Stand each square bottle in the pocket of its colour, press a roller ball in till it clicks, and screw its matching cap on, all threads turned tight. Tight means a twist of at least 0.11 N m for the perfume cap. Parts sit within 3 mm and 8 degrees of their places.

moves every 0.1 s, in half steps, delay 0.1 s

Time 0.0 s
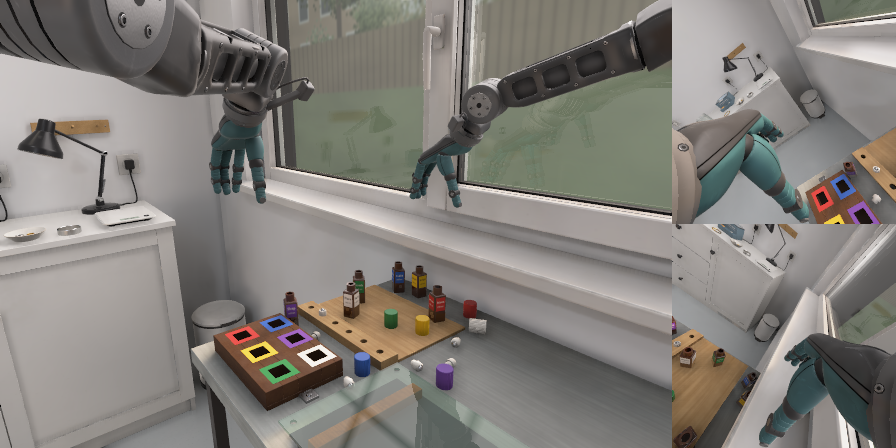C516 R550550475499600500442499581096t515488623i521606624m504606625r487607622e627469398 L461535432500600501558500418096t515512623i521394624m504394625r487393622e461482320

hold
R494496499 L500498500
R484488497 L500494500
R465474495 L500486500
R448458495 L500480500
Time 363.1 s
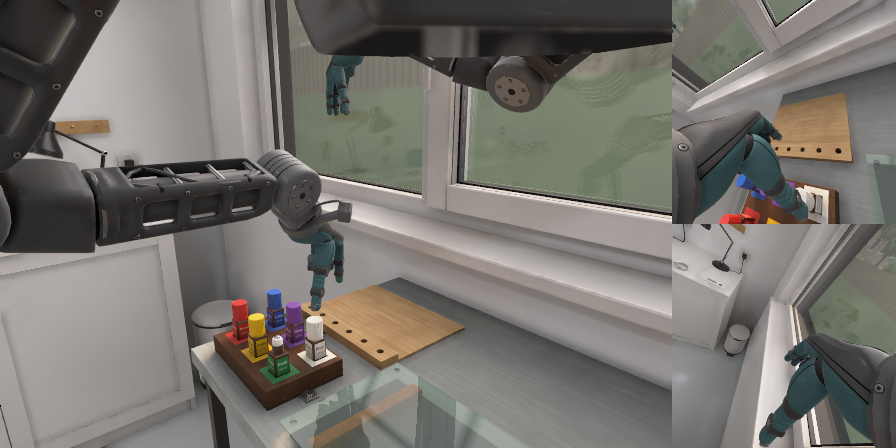C516 R501503509500600501472499596096t515488623i521606624m504606625r487607622e579491441 L495574416501600500468500405069t515511623i515398625m506458578r490459566e421515331

hold
hold
hold
hold
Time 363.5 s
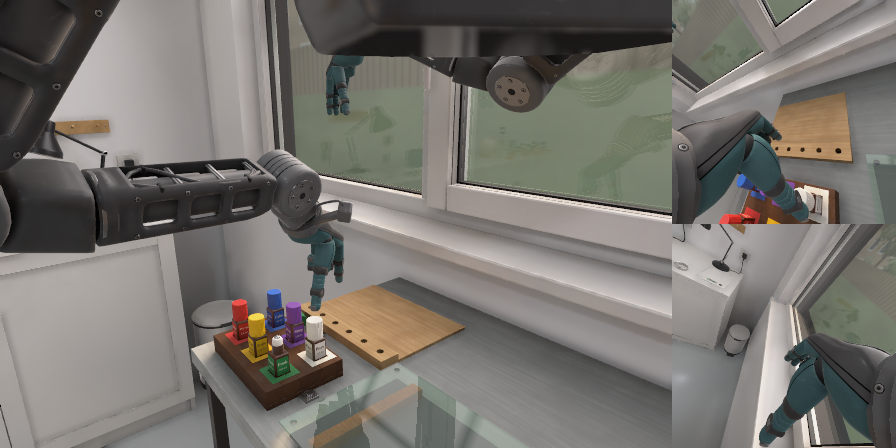C516 R501503509500600501472499596096t515488623i521606624m504606625r487607622e579491441 L495574416501600500468500405070t515512623i515398625m506456574r490459566e421515331

hold
hold
hold
hold
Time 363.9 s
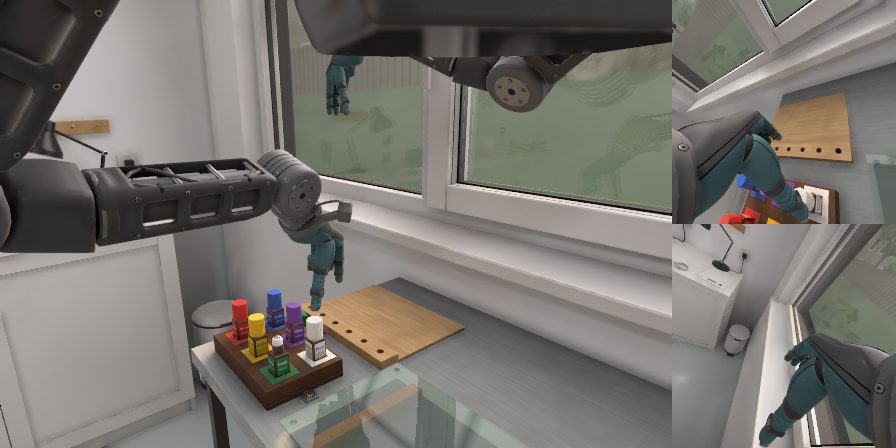C516 R501503509500600501472499596096t515488623i521606624m504606625r487607622e579491441 L495574416501600500468500405070t515512623i515398625m506456574r490459566e421515331

hold
hold
hold
hold
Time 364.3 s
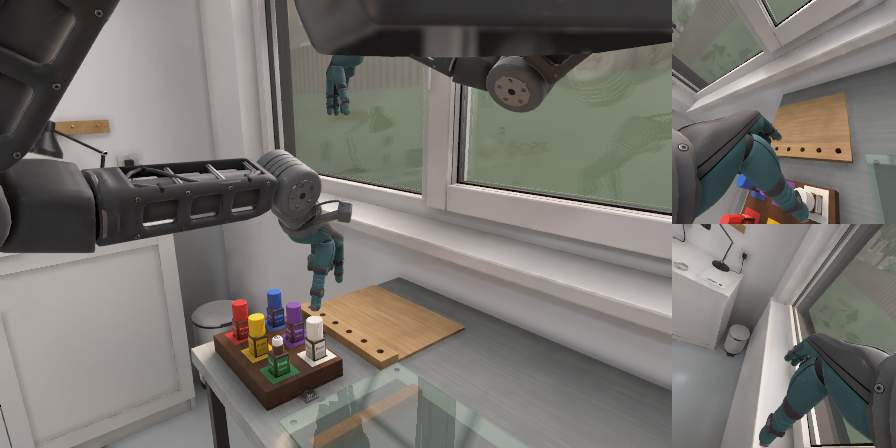C516 R501503509500600501472499596096t515488623i521606624m504606625r487607622e579491441 L495574416501600500468500405070t515512623i515398625m506456574r490459566e421515331

hold
hold
hold
hold
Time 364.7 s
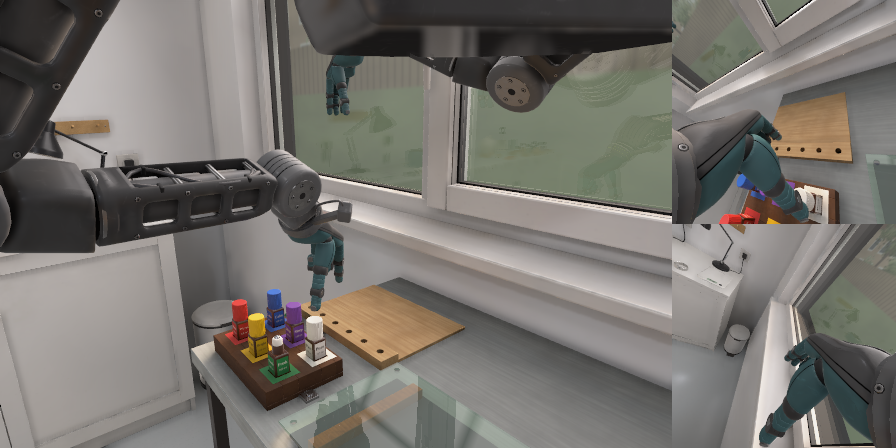C516 R501503509500600501472499596096t515488623i521606624m504606625r487607622e579491441 L495574416501600500468500405070t515512623i515398625m506456574r490459566e421515331

L498490504500494500500t500488501i500508500
L496484509500488500500t500484501i500512500
L490484522500474500500t500485501i500512500
L482492536500460500500t500488500i500512500
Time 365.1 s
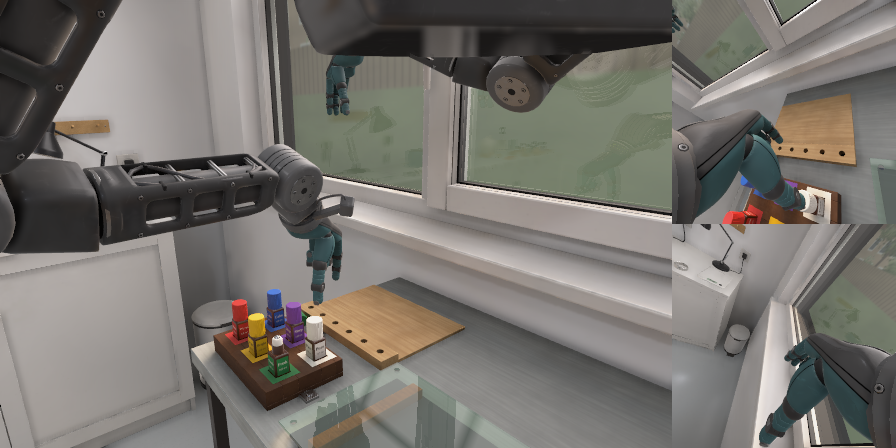C516 R500503509500600501472499596096t515488623i521606624m504606625r487607622e580491441 L494572418501600500477500403050t515497624i515409625m506456574r490459566e422517331

L473504556500450500500t500487500i500513500
L465518574500444500500t500498500i500502500
L460534587500442500500t501485499i501514499m500500498r500500499
L459546589502444501500t500497500i500505500m501500500r500500501
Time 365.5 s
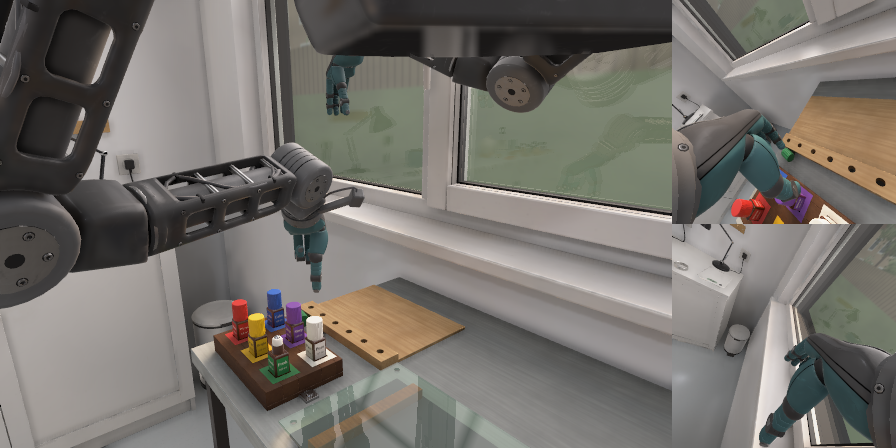C516 R501503509500600501472499596096t515488623i521606624m504606625r487607622e579491441 L489574430501600500510500400037t515489625i515417625m506456574r490459566e431523333

L462552582501446503500e568530554
L466556572499448502500t500493499i500509499r501500500e565524555
L472552558500458500500t502473494i503526493m500500497r500500497e556516546
L480548539502470501500t500493499i500506499m499500500r500500499e542510534
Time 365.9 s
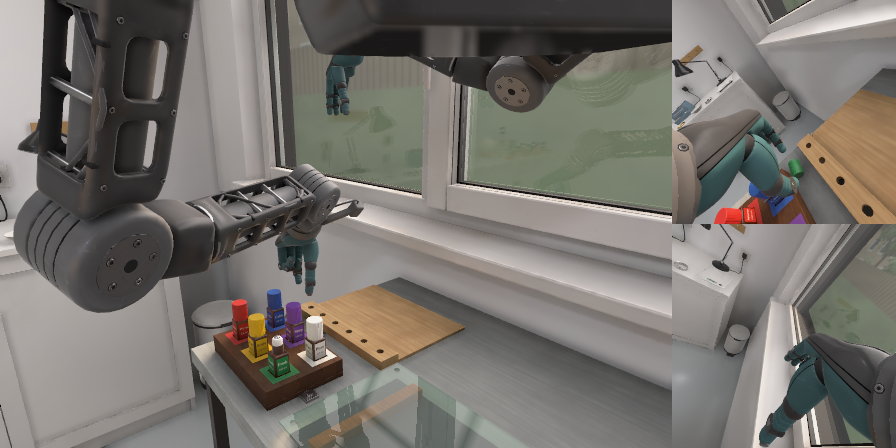C516 R501503509500600501472499596096t515488623i521606624m504606625r487607622e579491441 L481585446501600500546499411022t515480624i515429625m507456574r490459566e445529343

L489538521501484503500t500508501i499489502r500500501
L493528510t499516503
hold
L500504500
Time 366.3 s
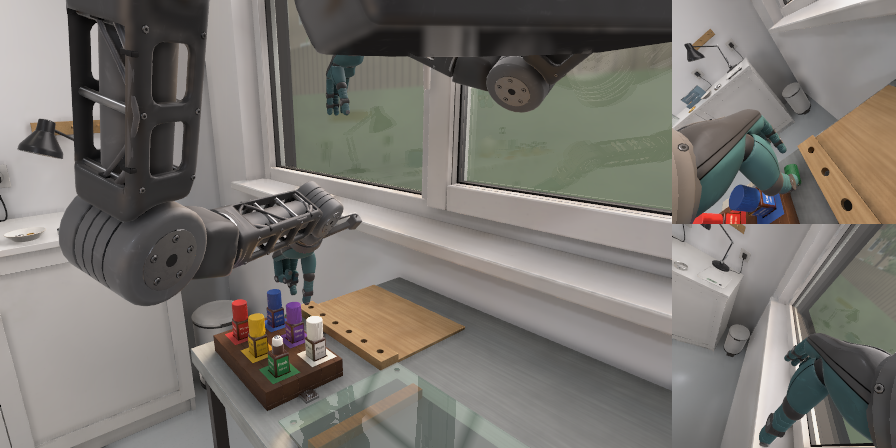C516 R501503509500600501472499596096t515488623i521606624m504606625r487607622e579491441 L479592451500600500555500416026t515481624i515424626m506456574r490459566e451531348

hold
hold
hold
hold
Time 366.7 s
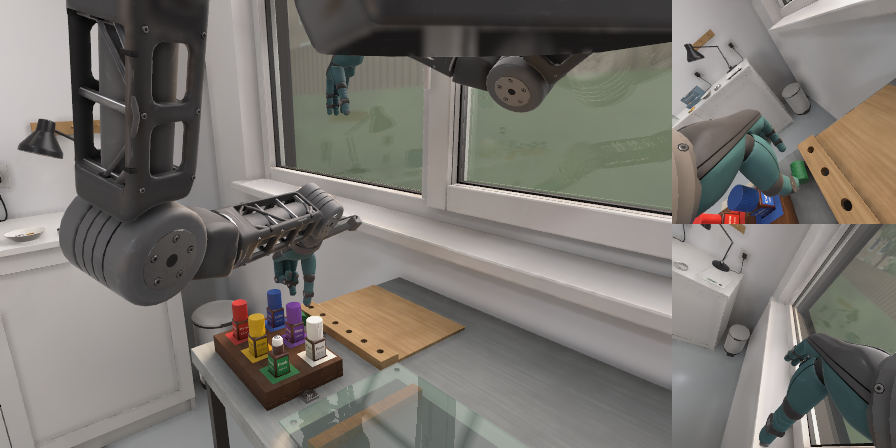C516 R501503509500600501472499596096t515488623i521606624m504606625r487607622e579491441 L479592451500600500554500416027t515482624i515424626m506456574r490459566e451531348

hold
hold
hold
hold
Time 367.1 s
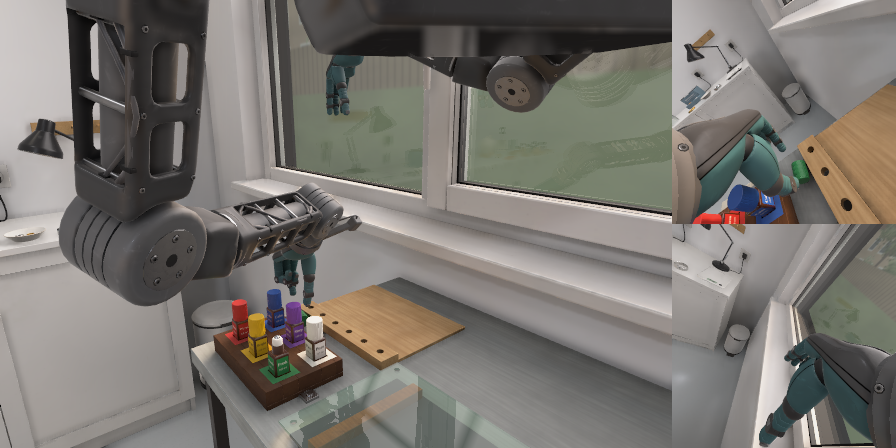C516 R501503509500600501472499596096t515488623i521606624m504606625r487607622e579491441 L479592451500600500554500416027t515482624i515424626m506456574r490459566e451531348

hold
hold
hold
hold
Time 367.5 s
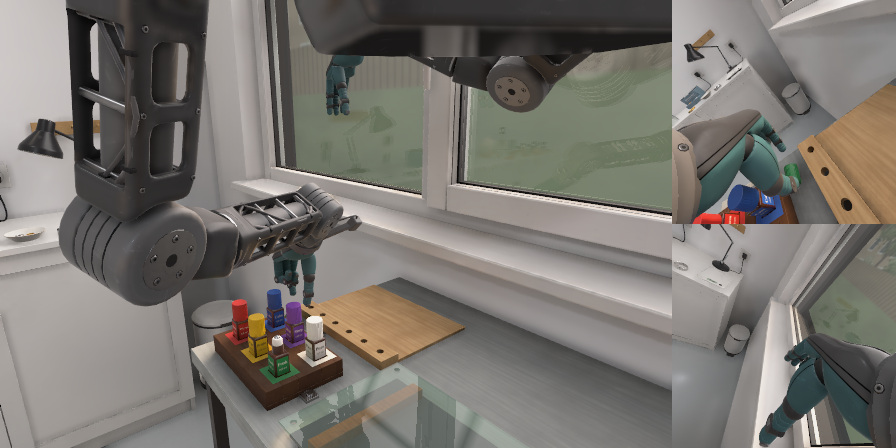C516 R501503509500600501472499596096t515488623i521606624m504606625r487607622e579491441 L479592451500600500554500416027t515482624i515424626m506456574r490459566e451531348

hold
hold
hold
hold
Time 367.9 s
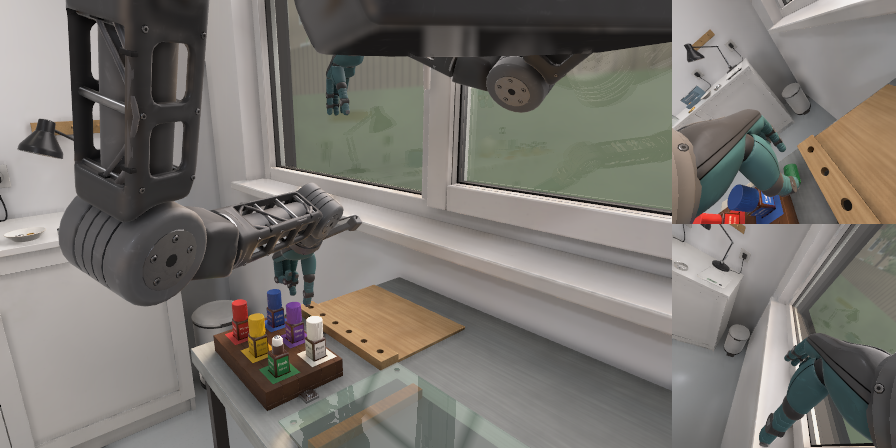C516 R501503509500600501472499596096t515488623i521606624m504606625r487607622e579491441 L479592451500600500554500416027t515482624i515424626m506456574r490459566e451531348

hold
hold
hold
hold
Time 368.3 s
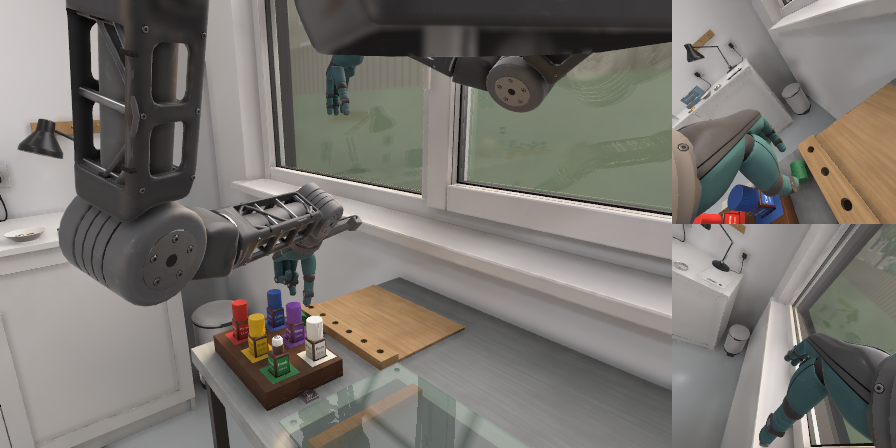C516 R501503509500600501472499596096t515488623i521606624m504606625r487607622e579491441 L479592451500600500554500416027t515482624i515424626m506456574r490459566e451531348

hold
hold
hold
hold
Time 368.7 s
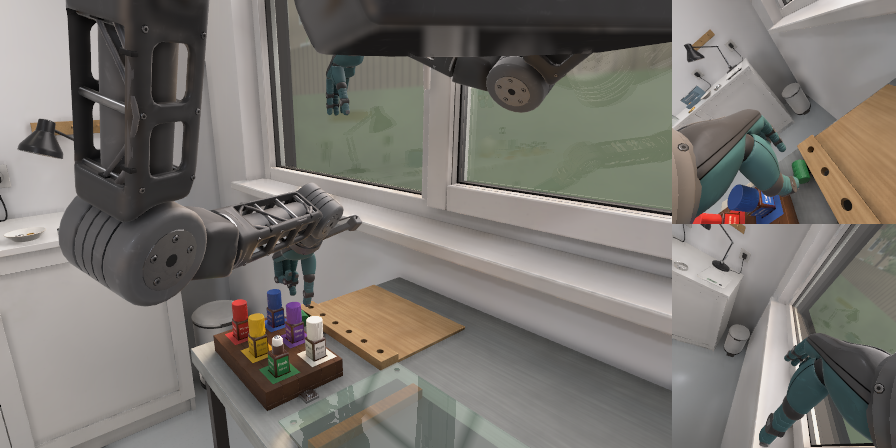C516 R501503509500600501472499596096t515488623i521606624m504606625r487607622e579491441 L479592451500600500554500416027t515482624i515424626m506456574r490459566e451531348

hold
hold
hold
hold
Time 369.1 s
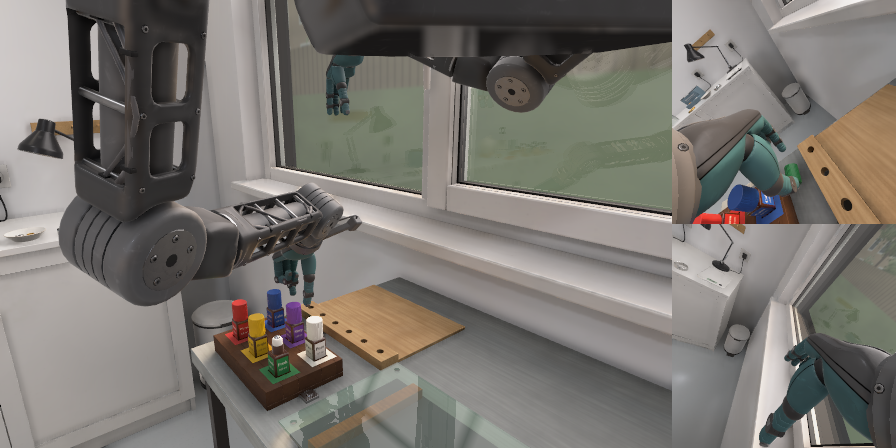C516 R501503509500600501472499596096t515488623i521606624m504606625r487607622e579491441 L479592451500600500554500416027t515482624i515424626m506456574r490459566e451531348

hold
hold
hold
hold
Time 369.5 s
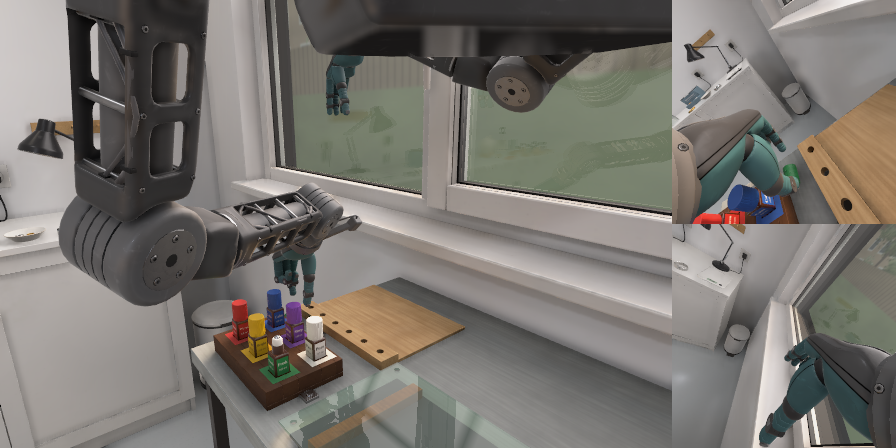C516 R501503509500600501472499596096t515488623i521606624m504606625r487607622e579491441 L479592451500600500554500416027t515482624i515424626m506456574r490459566e451531348

hold
hold
hold
hold
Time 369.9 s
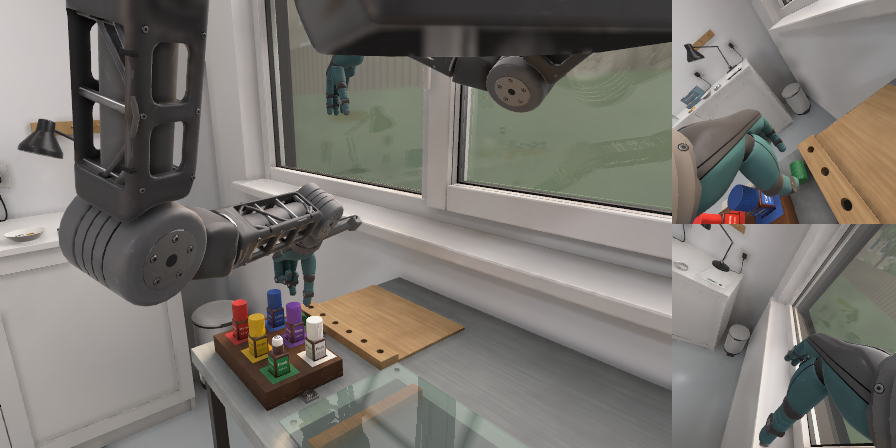C516 R501503509500600501472499596096t515488623i521606624m504606625r487607622e579491441 L479592451500600500554500416027t515482624i515424626m506456574r490459566e451531348

hold
hold
hold
hold
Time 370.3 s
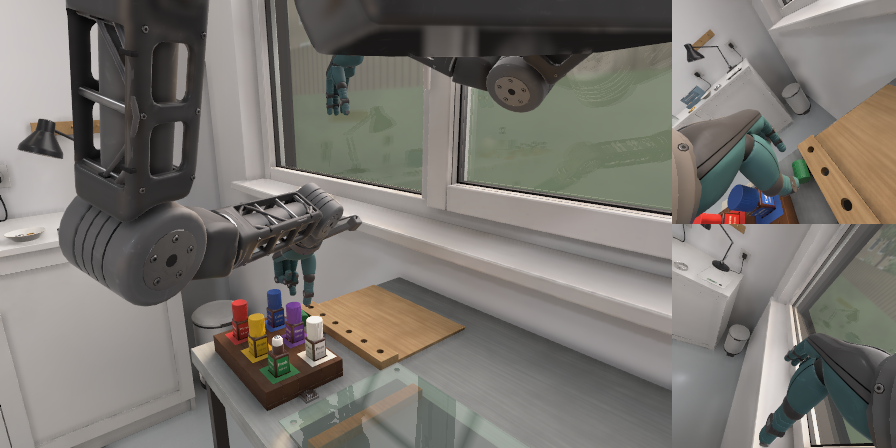C516 R501503509500600501472499596096t515488623i521606624m504606625r487607622e579491441 L479592451500600500554500416027t515482624i515424626m506456574r490459566e451531348

hold
hold
hold
hold
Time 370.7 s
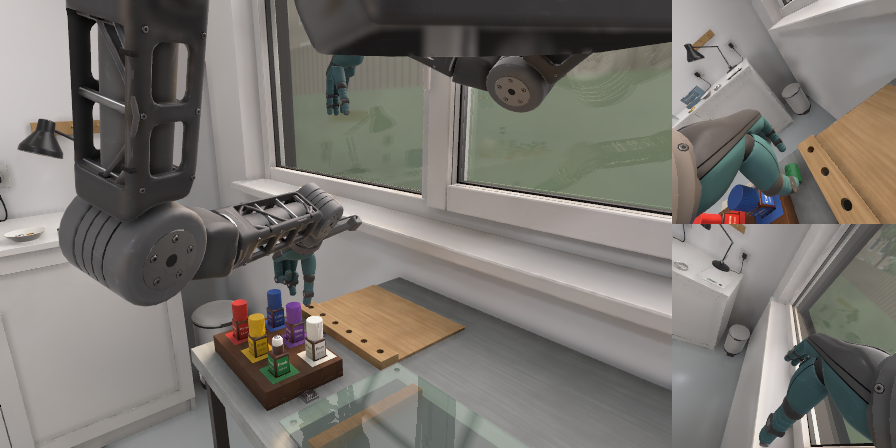C516 R501503509500600501472499596096t515488623i521606624m504606625r487607622e579491441 L479592451500600500554500416027t515482624i515424626m506456574r490459566e451531348

hold
hold
hold
hold
